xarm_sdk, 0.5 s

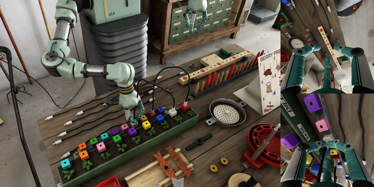R 579 -184 65, 27 4 -96, -61 78 -14, 8, tips 0 -14 144, 9 5 143, -11 6 143. L 415 251 329, 0 0 -100, -99 -10 0, 42, tips 0 29 146, 25 -15 147, -25 -15 147. Base. Camera 1101 -462 802, -61 37 -70, 51 86 0
right.set_servo_cartesian([578.9, -183.6, 65.3, -171.5, 13.5, -139.6])
right.set_gripper_position(49)
right.move_thumb(0.0, -13.7, 143.9)
right.move_index(9.1, 4.8, 142.7)
right.move_middle(-10.6, 6.2, 143.1)
left.set_servo_cartesian([415.3, 251.4, 329.5, -180.0, 0.1, -84.2])
left.set_gripper_position(250)
left.move_thumb(0.0, 29.1, 146.3)
left.move_index(24.9, -14.6, 146.8)
left.move_middle(-24.6, -14.6, 146.7)
base.move(0.0, 0.0, 0.0)

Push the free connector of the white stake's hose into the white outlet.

right.set_servo_cartesian([579.7, -183.4, 65.4, -171.4, 13.6, -139.6])
right.set_gripper_position(96)
right.move_thumb(0.0, -17.6, 144.2)
right.move_index(12.7, 7.1, 143.1)
right.move_middle(-13.4, 7.6, 143.5)
left.set_servo_cartesian([415.3, 251.4, 329.2, -180.0, 0.1, -84.2])
left.set_gripper_position(249)
left.move_thumb(0.0, 29.8, 146.3)
left.move_index(24.8, -14.6, 146.9)
left.move_middle(-24.9, -15.0, 146.7)
base.move(-0.1, 0.1, 0.0)
